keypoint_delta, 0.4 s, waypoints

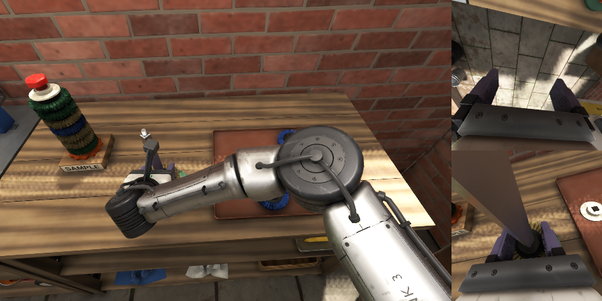R -169 474 329, 1 50 87, 100 0 -1, 50. L -410 235 68, 0 100 0, 100 0 6, 94. Camera 581, 0 77 64, 100 0 0

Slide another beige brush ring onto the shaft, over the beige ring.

R512490462494501501506501500 L500500500
